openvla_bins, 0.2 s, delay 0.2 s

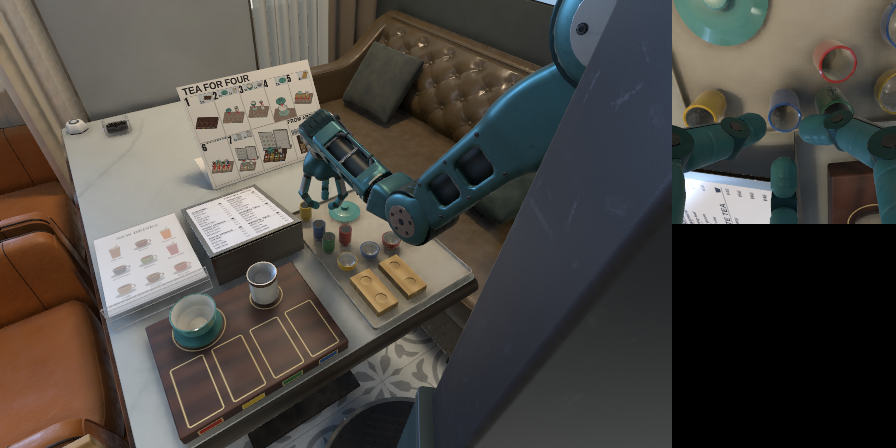R -29 -56 929, -1 73 68, -6 68 -73, 26, tips 0 -22 152, 18 10 151, -18 11 151. Base. Camera 726, 2 -72 -69

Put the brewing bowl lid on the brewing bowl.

143 121 158 128 119 118 55 128 128 128 128 128 128 128 128 128 128 128 128
